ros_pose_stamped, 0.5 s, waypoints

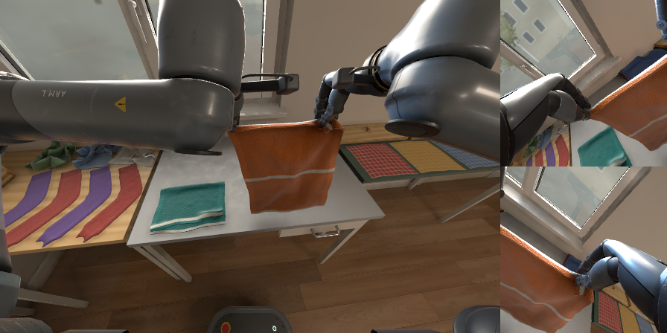R 483 -170 1187, 23 2 -97, 97 8 23, 1, tips 17 38 125, 24 56 126, 6 54 126, -13 48 121. L 463 38 1186, 23 3 -97, -97 -8 -24, 0, tips 14 -38 125, 24 -54 126, 6 -56 126, -13 -48 121. Base. Head 0 45. Camera 131 0 1379, 71 0 -71, 0 -100 0
right_pose: {position: {x: 0.4830, y: -0.1700, z: 1.1873}, orientation: {x: 0.671, y: 0.732, z: 0.084, w: 0.077}}
right_gripper: {position: 0.0011}
right_thumb: {thumb_x: 0.0171, thumb_y: 0.0377, thumb_z: 0.1247}
right_index: {index_x: 0.0243, index_y: 0.0562, index_z: 0.1259}
right_middle: {middle_x: 0.0056, middle_y: 0.0545, middle_z: 0.1256}
right_ring: {ring_x: -0.0127, ring_y: 0.0481, ring_z: 0.1210}
left_pose: {position: {x: 0.4626, y: 0.0377, z: 1.1856}, orientation: {x: -0.731, y: 0.672, z: -0.078, w: 0.089}}
left_gripper: {position: 0.0004}
left_thumb: {thumb_x: 0.0138, thumb_y: -0.0382, thumb_z: 0.1248}
left_index: {index_x: 0.0241, index_y: -0.0545, index_z: 0.1260}
left_middle: {middle_x: 0.0056, middle_y: -0.0558, middle_z: 0.1258}
left_ring: {ring_x: -0.0126, ring_y: -0.0478, ring_z: 0.1212}
base: {forward: 0.0000, left: 0.0000, turn_left: 0.000}
head: {pan: -0.002, tilt: 0.786}

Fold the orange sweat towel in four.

right_pose: {position: {x: 0.5015, y: -0.1836, z: 1.1490}, orientation: {x: 0.676, y: 0.729, z: 0.080, w: 0.074}}
right_gripper: {position: 0.0000}
right_thumb: {thumb_x: 0.0192, thumb_y: 0.0632, thumb_z: 0.1146}
right_index: {index_x: 0.0233, index_y: 0.0414, index_z: 0.1202}
right_middle: {middle_x: 0.0056, middle_y: 0.0464, middle_z: 0.1215}
right_ring: {ring_x: -0.0122, ring_y: 0.0484, ring_z: 0.1213}
left_pose: {position: {x: 0.4814, y: 0.0273, z: 1.1480}, orientation: {x: -0.731, y: 0.673, z: -0.073, w: 0.082}}
left_gripper: {position: 0.0000}
left_thumb: {thumb_x: 0.0190, thumb_y: -0.0641, thumb_z: 0.1152}
left_index: {index_x: 0.0233, index_y: -0.0391, index_z: 0.1201}
left_middle: {middle_x: 0.0056, middle_y: -0.0463, middle_z: 0.1213}
left_ring: {ring_x: -0.0131, ring_y: -0.0481, ring_z: 0.1211}
head: {pan: -0.004, tilt: 0.787}
